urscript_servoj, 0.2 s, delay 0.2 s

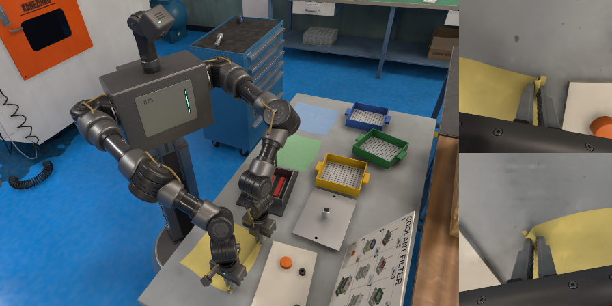R joints 85 -8 -135 44 -52 27 -143, 635 -74 16, 1 1 -100, -90 -44 -1, 8. L joints 88 6 -125 79 -55 4 100, 548 105 16, 1 0 -100, 90 43 1, 7. Torso joints 794. Base. Camera 1153 -276 1041, -69 34 -64, 51 86 -9
servoj([1.4852, -0.1450, -2.3615, 0.7596, -0.9084, 0.4633, -2.4927]) # right
rq_move(237) # right
servoj([1.5417, 0.1052, -2.1773, 1.3710, -0.9684, 0.0782, 1.7506]) # left
rq_move(238) # left
set_torso([0.794])
set_base([0.000, 0.000, 0.0000])

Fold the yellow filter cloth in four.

servoj([1.6032, 0.0202, -2.2261, 1.1395, -0.9050, 0.2321, -2.3821]) # right
rq_move(240) # right
servoj([1.6205, 0.1088, -2.1447, 1.5524, -1.0310, -0.0172, 1.8949]) # left
rq_move(240) # left
set_base([0.000, 0.000, -0.0004])
